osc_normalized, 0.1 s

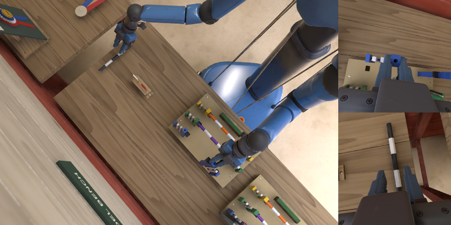R 611 -405 73, 56 15 -82, 27 -96 0, 34. L 476 279 242, 66 3 -75, 22 -97 15, 15. Base. Camera 658 224 1506, -8 -16 -98, -90 44 0

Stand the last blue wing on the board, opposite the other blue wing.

[0.000, 0.000, 0.000, 0.000, 0.000, 0.000, 0.28, -0.043, 0.079, -0.041, 0.050, 0.056, 0.013, 1.00, 0.000, 0.000, 0.000]
